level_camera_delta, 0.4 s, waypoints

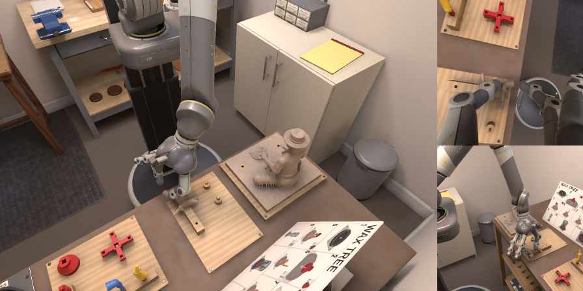R -165 693 430, -39 90 -21, -65 -11 75, 37, tips 0 -32 176, 30 120 161, 0 29 178, -30 125 157. Camera 774, -1 76 65, 100 1 0

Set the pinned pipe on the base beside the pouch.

R499504499500501500501t500500500i500502498m500501500r500500500
